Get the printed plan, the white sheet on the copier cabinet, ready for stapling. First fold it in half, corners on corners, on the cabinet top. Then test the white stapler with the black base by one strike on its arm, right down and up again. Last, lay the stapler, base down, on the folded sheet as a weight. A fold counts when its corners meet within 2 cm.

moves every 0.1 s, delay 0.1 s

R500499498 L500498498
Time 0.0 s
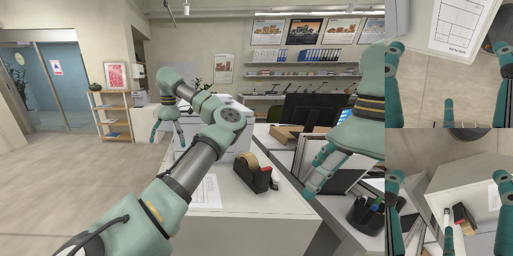C522 R577558302500600500432500573142t500418647i571541647m429541647e601518238 L477567379500600500568500427142t500582647i571459647m429459647e523537335

Lt500492503i496502502m504502502
Lt500463510i487506506m512507506
Lt500431507i466516510m532519510
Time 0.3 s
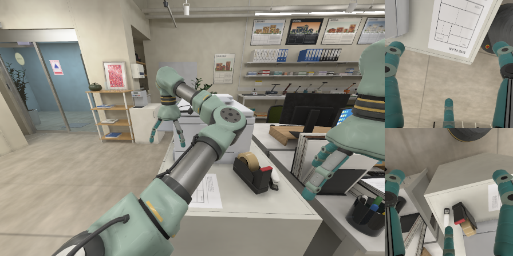C522 R577558302500600500432500573142t500418647i571541647m429541647e601518238 L477567379500600500568500427142t500581647i571459647m429459647e523537335

Lt500408489i448526507m550530507
Lt500421477i457521504m541524505
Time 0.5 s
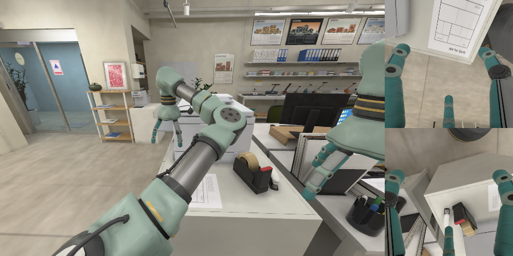C522 R577558302500600500432500573142t500418647i571541647m429541647e601518238 L477567379500600500568500427110t500549656i560464652m439465652e523537335

Li474513500m525515501
hold
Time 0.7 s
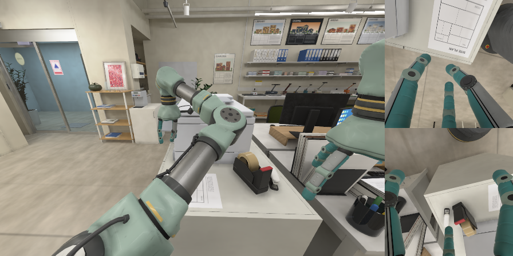C522 R577558302500600500432500573142t500418647i571541647m429541647e601518238 L477567379500600500568500427036t500490646i527480657m470483657e523537334

Lt500495496i494503500m509505498
Rt500501500i499500500m501500500 Lt500495496i494503499m506504499
